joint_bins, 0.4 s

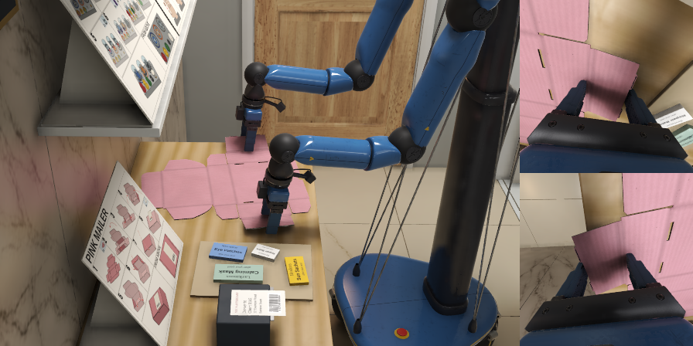R joints -2 12 89 3 -93 2, 544 -190 17, 14 6 -99, -1 100 6, 70. L joints 3 12 89 4 -93 -3, 543 226 17, 14 -6 -99, 1 100 -6, 70. Torso joints 715. Base. Camera 795 1629 1061, -13 -83 -53, -99 15 1

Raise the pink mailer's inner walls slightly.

123 129 132 127 122 133 190 124 129 133 127 122 133 190 128 128 128 128
